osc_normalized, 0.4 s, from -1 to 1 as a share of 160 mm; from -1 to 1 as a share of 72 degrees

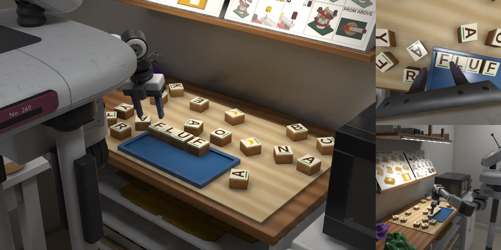R 620 146 939, 22 -1 -97, 36 -93 9, 54. Base. Camera -408 -843 1624, 69 57 -45, 64 -77 0

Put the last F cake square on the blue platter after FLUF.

[-0.054, 0.621, -0.046, -0.022, 0.108, 0.196, 0.02, 0.000, 0.000, 0.000]
